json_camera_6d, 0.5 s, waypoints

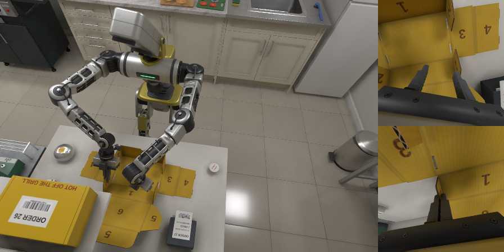R -405 257 1066, -14 91 39, 98 18 -7, 2. L -206 266 1001, 3 43 90, 83 49 -26, 55. Base. Camera 1118, 4 -56 -83
{"right": {"position": [-0.405, 0.257, 1.066], "rotation": [0.135, -0.377, 0.917, 0.981, 0.179, -0.071], "gripper": 0.002}, "left": {"position": [-0.206, 0.266, 1.001], "rotation": [0.553, -0.760, 0.342, 0.832, 0.490, -0.259], "gripper": 0.055}, "base": [0.000, 0.000, 0.000]}

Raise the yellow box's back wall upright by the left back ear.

{"right": {"position": [-0.400, 0.247, 1.077], "rotation": [0.110, -0.194, 0.975, 0.982, 0.176, -0.076], "gripper": 0.000}, "left": {"position": [-0.160, 0.306, 1.025], "rotation": [0.194, -0.910, 0.368, 0.981, 0.177, -0.077], "gripper": 0.045}, "base": [0.000, 0.000, 0.000]}
